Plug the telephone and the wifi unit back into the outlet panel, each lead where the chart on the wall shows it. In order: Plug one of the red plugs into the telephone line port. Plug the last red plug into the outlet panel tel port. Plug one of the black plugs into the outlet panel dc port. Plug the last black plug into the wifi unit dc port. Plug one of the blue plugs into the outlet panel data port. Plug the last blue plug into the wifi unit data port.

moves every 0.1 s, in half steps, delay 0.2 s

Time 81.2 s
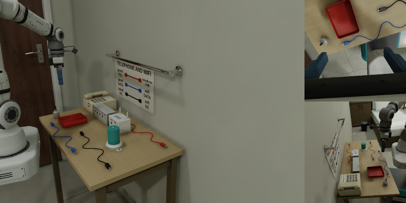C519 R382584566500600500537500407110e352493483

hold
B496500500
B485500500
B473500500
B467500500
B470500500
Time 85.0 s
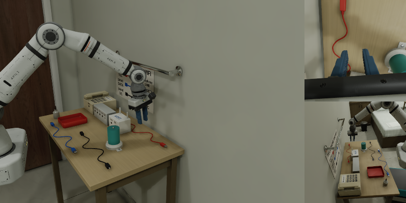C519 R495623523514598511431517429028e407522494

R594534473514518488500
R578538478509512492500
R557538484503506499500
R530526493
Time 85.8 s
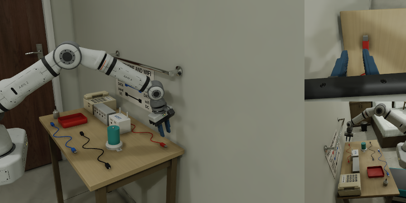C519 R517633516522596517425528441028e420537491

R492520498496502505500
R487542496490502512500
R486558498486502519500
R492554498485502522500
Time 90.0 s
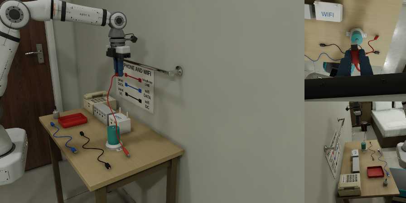C519 R457566528501600500579499439014e372500490

R382530562499444502500
R385534565500444500500
R394542570502452501500
R403552576501464503500
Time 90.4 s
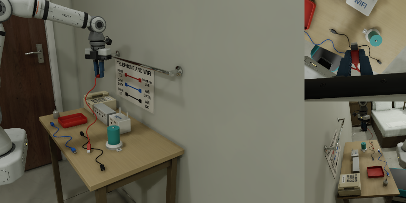C519 R434572540501600499597499474014e358495488

R415562584501486503500
R428570590499504502500
R439576594500514500500
R449580597502516501500
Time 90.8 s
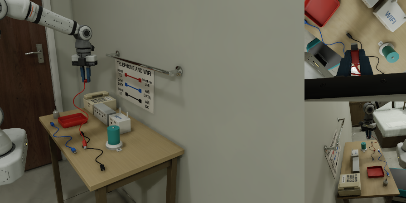C519 R416584557500600499599500488014e355495492

R452582598502516501500
R454584599502516501500
R454584599502516501500
R454586599502518501500
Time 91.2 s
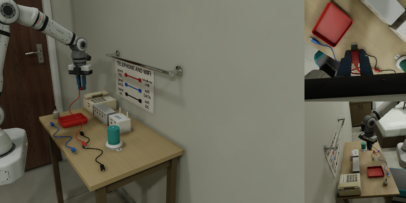C519 R405600576500600499598500479014e359500506

R457586596502524501500
R461588592500532500500
R465588585500550500500
R470590583503566499500
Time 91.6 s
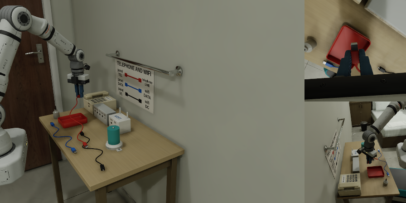C519 R396617594500600499593500464014e362508523

R479590579503576499500
R489584574502572501500
R506564563502550501500
R517538545502524501500
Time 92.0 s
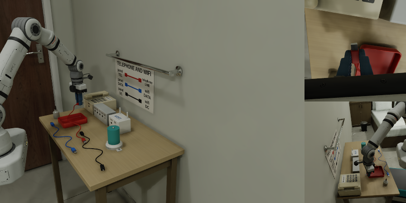C519 R391635610500600499568499426014e363521540

R518516524
hold
R502500501501502498500
hold
